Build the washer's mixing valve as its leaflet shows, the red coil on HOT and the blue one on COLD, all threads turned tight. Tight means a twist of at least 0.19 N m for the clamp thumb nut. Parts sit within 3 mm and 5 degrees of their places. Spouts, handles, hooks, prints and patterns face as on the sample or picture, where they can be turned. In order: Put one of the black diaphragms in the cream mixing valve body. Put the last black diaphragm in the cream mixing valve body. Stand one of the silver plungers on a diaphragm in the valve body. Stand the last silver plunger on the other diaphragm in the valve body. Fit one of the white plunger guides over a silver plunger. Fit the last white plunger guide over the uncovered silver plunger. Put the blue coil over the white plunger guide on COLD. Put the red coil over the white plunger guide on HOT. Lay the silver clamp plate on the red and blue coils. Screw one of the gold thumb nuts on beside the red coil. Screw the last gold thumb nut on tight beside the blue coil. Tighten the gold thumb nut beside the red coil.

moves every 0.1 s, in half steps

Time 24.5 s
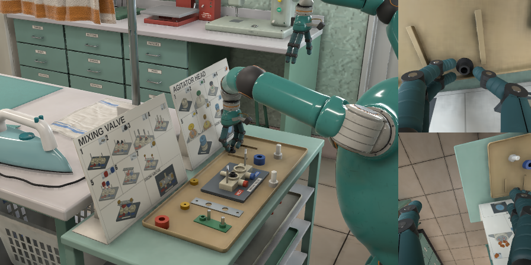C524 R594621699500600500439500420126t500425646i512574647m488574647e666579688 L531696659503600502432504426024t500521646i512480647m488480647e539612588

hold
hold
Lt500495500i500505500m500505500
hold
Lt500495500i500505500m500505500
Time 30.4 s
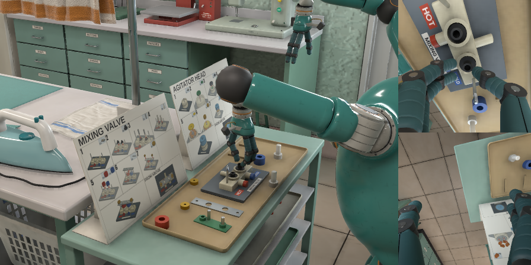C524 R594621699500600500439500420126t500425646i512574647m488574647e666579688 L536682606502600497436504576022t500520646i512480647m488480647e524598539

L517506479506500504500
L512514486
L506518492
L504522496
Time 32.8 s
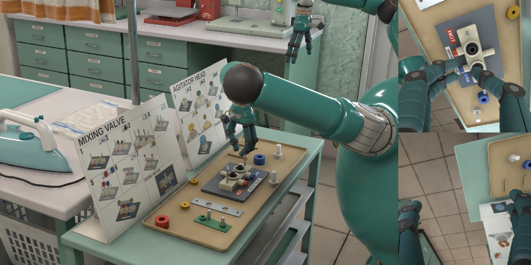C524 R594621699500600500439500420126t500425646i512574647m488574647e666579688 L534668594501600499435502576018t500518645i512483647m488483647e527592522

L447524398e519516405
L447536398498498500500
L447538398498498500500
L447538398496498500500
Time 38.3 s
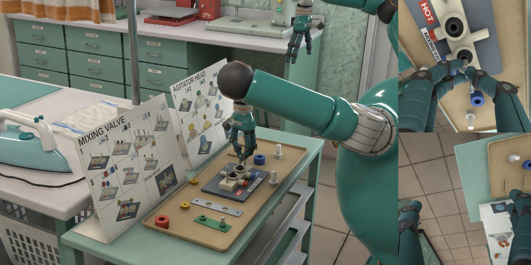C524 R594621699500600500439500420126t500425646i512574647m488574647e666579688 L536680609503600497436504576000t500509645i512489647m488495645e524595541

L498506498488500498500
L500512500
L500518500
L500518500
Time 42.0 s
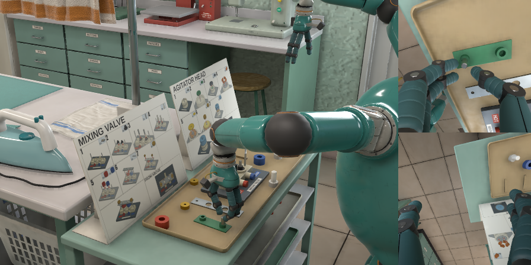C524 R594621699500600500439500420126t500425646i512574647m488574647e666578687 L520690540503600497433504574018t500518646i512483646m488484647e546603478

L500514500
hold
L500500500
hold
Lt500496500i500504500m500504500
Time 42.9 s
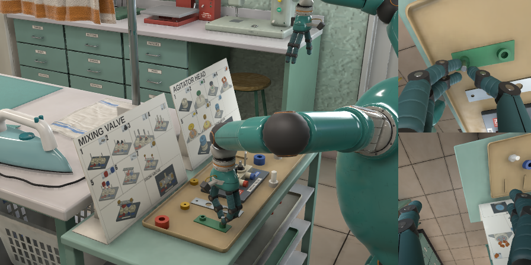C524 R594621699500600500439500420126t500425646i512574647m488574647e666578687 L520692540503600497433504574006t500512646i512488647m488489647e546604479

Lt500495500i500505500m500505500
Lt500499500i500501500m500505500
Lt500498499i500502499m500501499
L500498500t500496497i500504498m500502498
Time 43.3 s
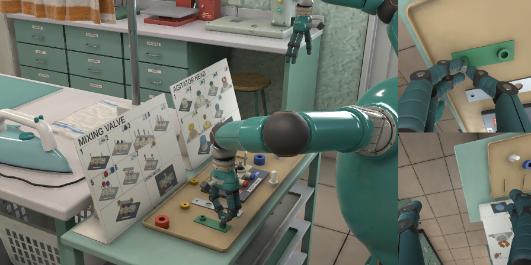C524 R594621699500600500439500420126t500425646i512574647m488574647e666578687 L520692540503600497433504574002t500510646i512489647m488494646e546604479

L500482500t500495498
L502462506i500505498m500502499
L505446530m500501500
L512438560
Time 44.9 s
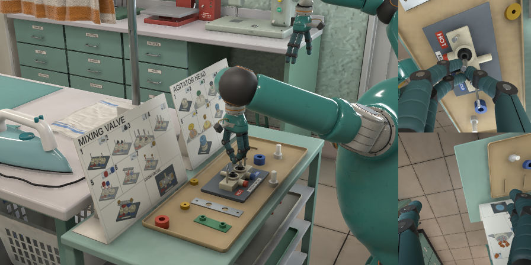C524 R594621699500600500439500420126t500425646i512574647m488574647e666579688 L530677597503600497435504576000t500509645i512489647m488495645e525595527

L500526500
hold
hold
hold
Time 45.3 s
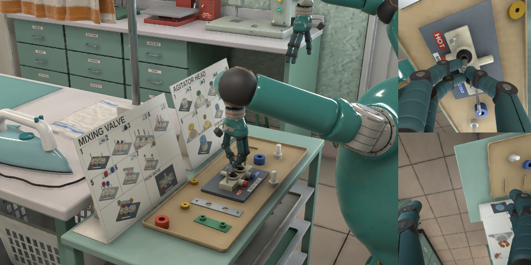C524 R594621699500600500439500420126t500425646i512574647m488574647e666579688 L530679597503600498435504576000t500509645i512489647m488495645e525595528

L500506500494500500500
L500512500488500502500
L500518500490500502500
L500518500
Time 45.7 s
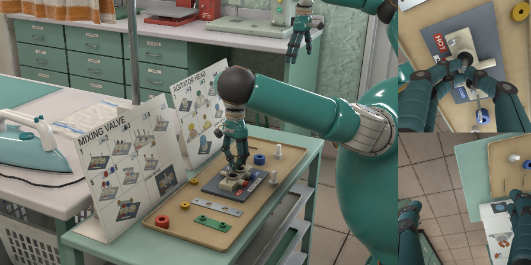C524 R594621700500600500439500420126t500425646i512574647m488574647e666579688 L530682597502600492435508576000t500509645i512489647m488495645e524596532

L500516498
L500512498
L500508500
hold
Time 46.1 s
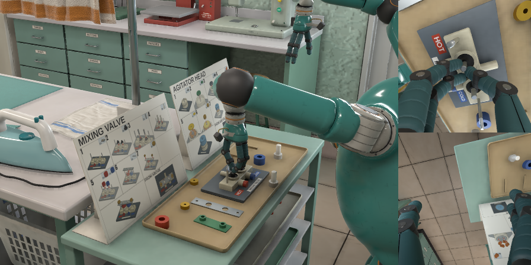C524 R594621699500600500439500420126t500425646i512574647m488574647e666579688 L530684597502600492435508576000t500509645i512489647m488495645e524597532

hold
hold
L500500500t500498499
L500498500t500499500i500502500
L500496500t500501500i500499500m500499500
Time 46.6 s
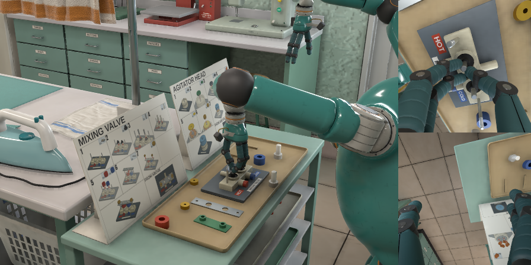C524 R594621699500600500439500420126t500425646i512574647m488574647e666579688 L530684597502600492435508576000t500509645i512488647m488495645e524597532

L500492500t500502500i500498500m500497500
L500478500t500503499i500497499m500496500
L502462502t500504499i500496499m500495500
L510440512t500512500i500488500m500486501
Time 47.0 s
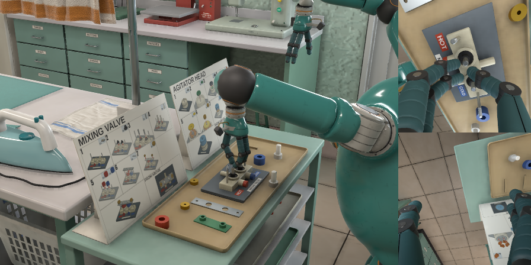C524 R594621699500600500439500420126t500425646i512574647m488574647e666579688 L530678597502600492435507576008t500513645i512485646m488491645e524595531

L523428527t500515500i500487500m500482501
L544446551502498498500i500490500m500485501e513468542
L560476574t500507500
L569502586502498500500
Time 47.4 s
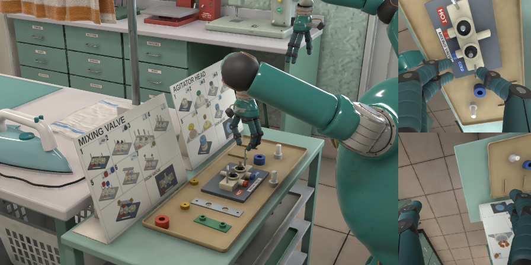C524 R594621699500600500439500420126t500425646i512574647m488574647e666579688 L540669610502600493435507575035t500527645i512474646m488475646e527590540

L573516590m500498500
L573522590504498500500
L573524588e527508599
L573522588504498498500e535508597
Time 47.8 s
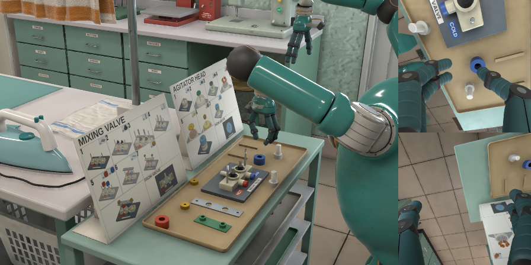C524 R594621699500600500439500420126t500425646i512574647m488574647e666579688 L556674629502600495434506575037t500527645i512473646m488474646e531591562

L573522588504498498500
L569522584
L564524576504498500500
L542526551
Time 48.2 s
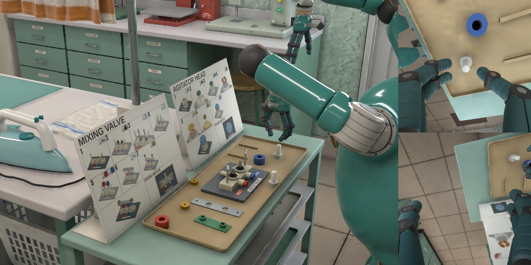C524 R594621699500600500439500420126t500425646i512574647m488574647e666579688 L570679646503600497433504574037t500527645i512473646m488474646e540595581

L519530525
L504522506
hold
L500500500
hold
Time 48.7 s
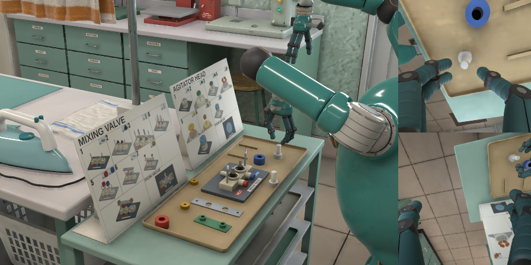C524 R594621699500600500439500420126t500425646i512574647m488574647e666579688 L572682648503600497432504574037t500527645i512473646m488474646e542598585

L500502500
L500514500
L498528500
L498534500
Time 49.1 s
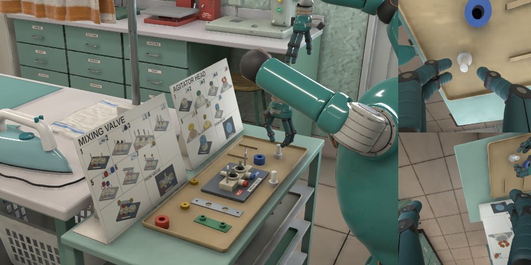C524 R594621699500600500439500420126t500425646i512574647m488574647e666579688 L571686648503600497433504574037t500527645i512473646m488474646e542599586

L500534500
L500534500
L500532500
L500530500
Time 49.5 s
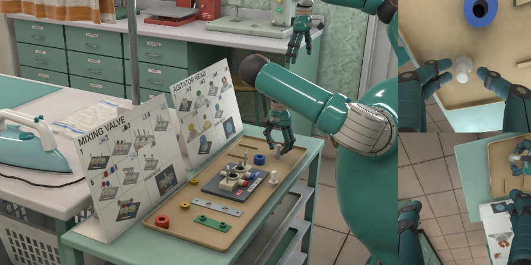C524 R594621699500600500439500420126t500425646i512574647m488574647e666579688 L571693648503600497433504574037t500527645i512473646m488474646e541603587

L500528500
L500518500
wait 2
Lt500497500i500504500m500504500
Lt500493500i500507500m500507500
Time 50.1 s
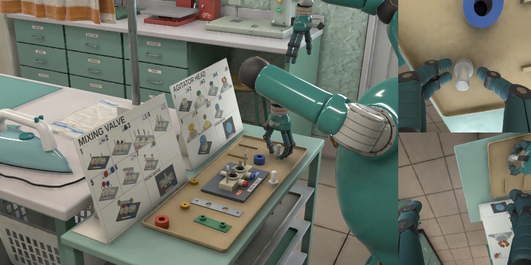C524 R594621699500600500439500420126t500425646i512574647m488574647e666579688 L571696648503600497433504574037t500527645i512473646m488474646e541605588

Lt500497500i500502500m500502500
Lt500498500i500502500m500502500
Lt500496500i500504500m500504500
hold
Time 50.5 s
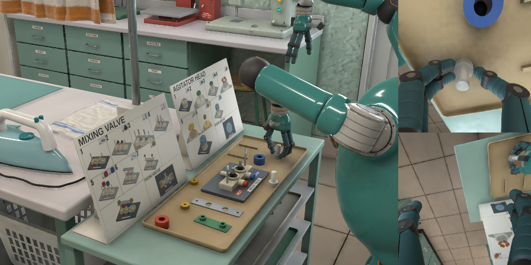C524 R594621699500600500439500420126t500425646i512574647m488574647e666579688 L572696648503600497433504574025t500521645i512479646m488479646e541605588

Li500505500m500504500
Lt500499500i500501500m500500499
Lt500496499i500503499m500502499
Lt500493497i500505498m500504498
L498498500t500492497i500506498m500505499
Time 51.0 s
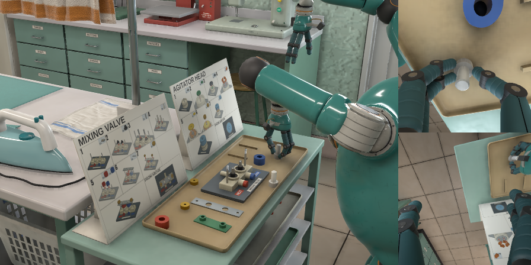C524 R594621699500600500439500420126t500425646i512574647m488574647e666579688 L571696648503600497433504574022t500520645i512480647m488481646e541605588

L498480498t500492497i500507498m500506499
L494458494t500493498i500508498
L477438475t500494498i500507498m500504499
L458428451500502500500t500496499i500506498m500502499
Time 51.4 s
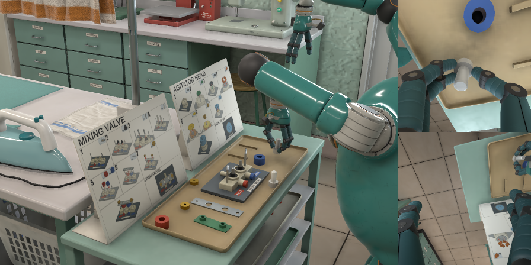C524 R594621699500600500439500420126t500425646i512574647m488574647e666579688 L570690647502600497433504574020t500519645i512480647m488483646e540601584

L438432430
L427444418m500503499e461458403
L421450413498502500500t500494498
L419450411t500493498m500504499
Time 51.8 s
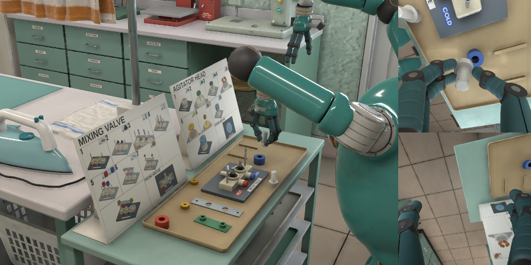C524 R594621699500600500439500420126t500425646i512574647m488574647e666579688 L554675629502600498434503575021t500519645i512481646m488483646e531592563

L421452411498502500500t500492497i500507498
L425462416500502500500
L436498430500502500500
L448534446498502500500t500493498m500505499e490514450
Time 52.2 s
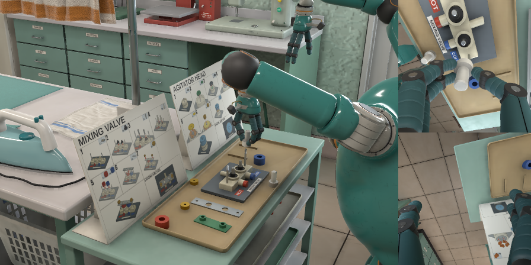C524 R594621699500600500439500420126t500425646i512574647m488574647e666579688 L540668613503600498434503575020t500519645i512481646m488483646e527590541

L471550471
L488546490
L500532498
L502510502500500502500t500494498i500506498m500503499
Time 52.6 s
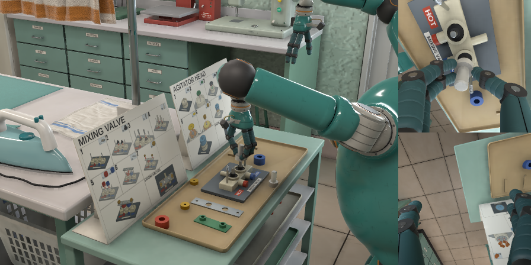C524 R594621699500600500439500420126t500425646i512574647m488574647e666578687 L535678608503600497435504576020t500519645i512481646m488483646e525594539

Lt500495499i500505499m500502499
hold
L498500500500500498500
L498502500500500492500t500495498
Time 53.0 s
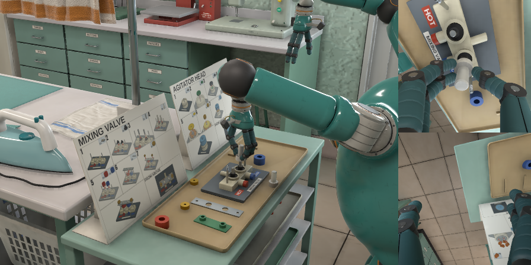C524 R594621699500600500439500420126t500425646i512574647m488574647e666578687 L535678608503600497435504576021t500519645i512480647m488482646e525594539

L498508500500500486500
L498520500500500488500
L500530502
L502532502
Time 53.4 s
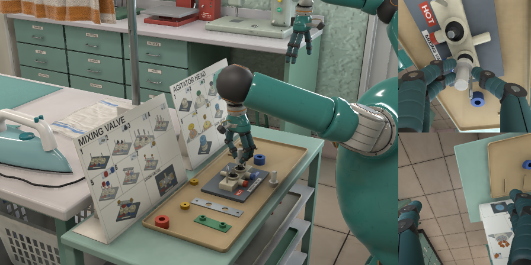C524 R594621699500600500439500420126t500425646i512574647m488574647e666578687 L535682608510599497436509576021t500519645i512480647m488482646e524597539

L500524500
L500514498
L500504500
hold
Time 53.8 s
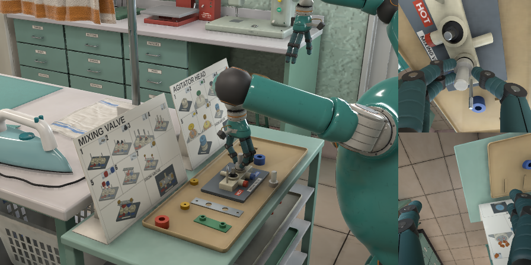C524 R594621699500600500439500420126t500425646i512574647m488574647e666578687 L535685608510599497436508576021t500519645i512480647m488482646e523599540

hold
L500502500498502504500
L500504502496502506500
L502506502
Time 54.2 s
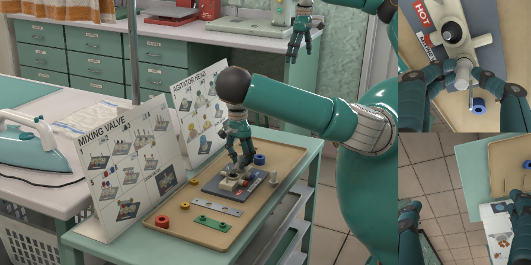C524 R594621699500600500439500420126t500425646i512574647m488574647e666578687 L535686608507600495436508576021t500519645i512480647m488482646e523599541

L500508500
hold
L500504500
hold
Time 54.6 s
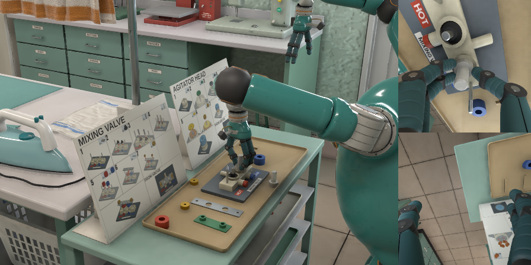C524 R594621699500600500439500420126t500425646i512574647m488574647e666578687 L535687608507600495436508576021t500519645i512480647m488482646e523599542

L500500500
Lt500497499i500504498
L500498500t500499500i500502500m500501500
L500498500t500501500i500499500m500499500
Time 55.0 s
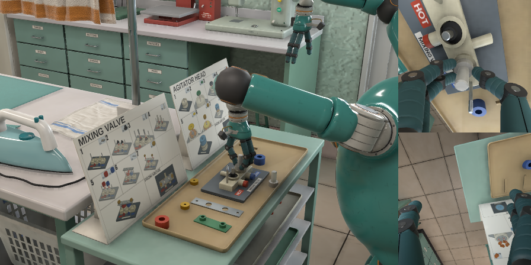C524 R594621699500600500439500420126t500425646i512574647m488574647e666578687 L535687608507600495436508576021t500519645i512480647m488482646e523599542

L500496500t500502500i500498500m500498500
L500492500t500503500i500496500m500496500
L500476500500506500500t500504500i500495500m500495500
L502456500500518500500t500504500i500496500m500495500
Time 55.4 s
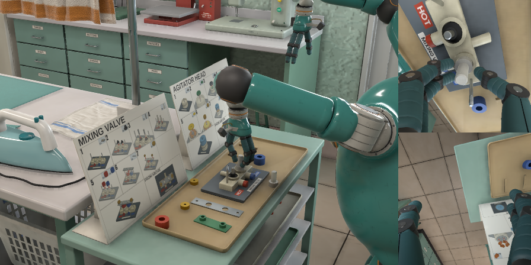C524 R594621699500600500439500420126t500425646i512574647m488574647e666578687 L535684608507600495437508577028t500523645i512476647m488479646e524598541

L510430496502546500500t500503500i500498500
L526420489502576500500t500502500e513464482
L559450478504598502500
L591496467504608502500t500501500
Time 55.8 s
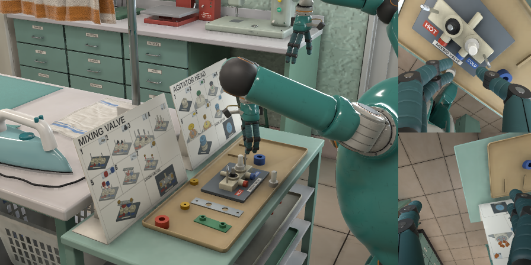C524 R594621699500600500439500420126t500425646i512574647m488574647e666578687 L544671605503600495493505600034t500526645i512474647m488475646e526592538

L601532461502608504500
L593546465502600504500e497508520
L565550476502578502500m500499500
L534544489502552500500
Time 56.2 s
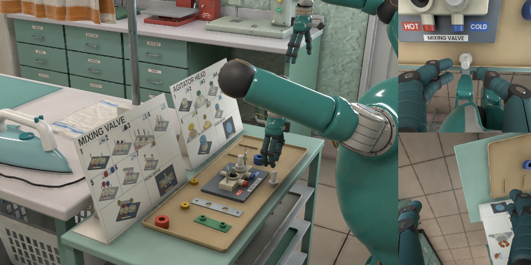C524 R594621699500600500439500420126t500425646i512574647m488574647e666579688 L561680598498600496555504583034t500526645i512474647m488475646e525594540

L512526496502526500500
hold
hold
hold
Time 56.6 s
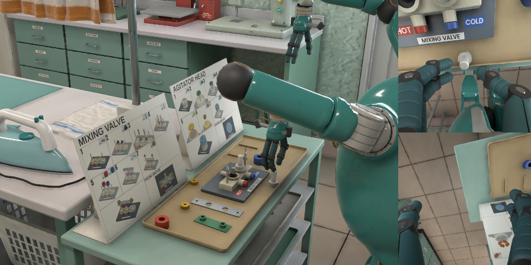C524 R594621699500600500439500420126t500425646i512574647m488574647e666579687 L562682598498600497561504579035t500526645i512474647m488475646e524596541

L500514500498500498500
L500528500
L498534500500500498500
L498532500
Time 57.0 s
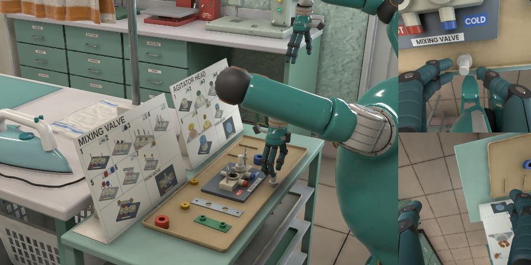C524 R594621699500600500439500420126t500425646i512574647m488574647e666579688 L561688598499600497561503579035t500526645i512474647m488475646e523599543

L500532500500500498500
L500532500
L500530500
L500528500
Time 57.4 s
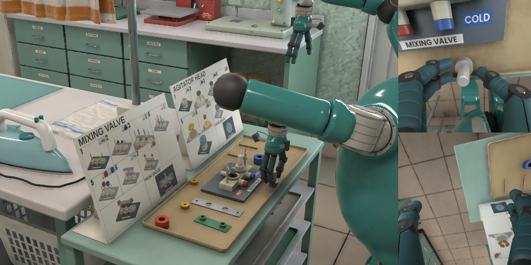C524 R594621699500600500439500420126t500425646i512574647m488574647e666579687 L562694598500600496561503579035t500526645i512474647m488475646e522604544

L500516500
hold
hold
L500500500t500496500i500505499m500504500
Lt500495500i500506499
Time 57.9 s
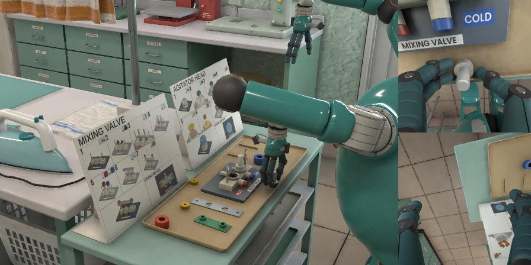C524 R594621699500600500439500420126t500425646i512574647m488574647e666579687 L562696598500600497561503579033t500526645i512475647m488475646e522605545

Lt500495500i500506500m500504500
Lt500495500i500505500m500504500
Lt500496500i500504500m500504500
Lt500499500i500501500m500504500
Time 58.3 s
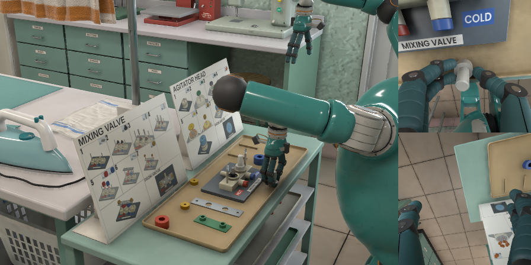C524 R594621699500600500439500420126t500425646i512574647m488574647e666579687 L562696598500600497561503579024t500521646i512480647m488480646e522605545

Lt500498499i500502499m500501500
Lt500495498i500504498m500502499
L500498500t500493498i500505499m500502499e502492502
L500484500500498500500i500505499
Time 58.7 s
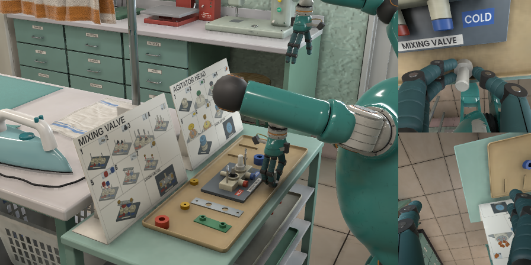C524 R594621699500600500439500420126t500425646i512574647m488574647e666579688 L562696598500600497561503579022t500520645i512481646m488481646e522605545

L498466500500490500500m500503499
L490442498500468500500i500506498m500504499
L478424497500444500500
L454424495500426500500e512458446
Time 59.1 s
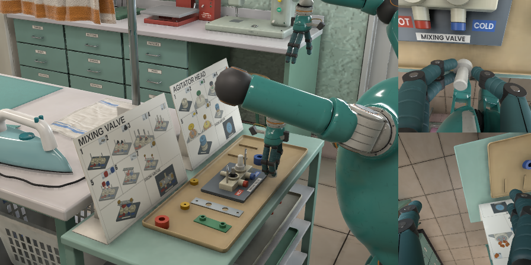C524 R594621699500600500439500420126t500425646i512574647m488574647e666579688 L559684598500600497542503591021t500519645i512481646m488481646e523598540

L430434494500414498500e512466438
L410450493500408498500e510480440
L398464493500408500500e508492450
L400486491500414500500e503502464
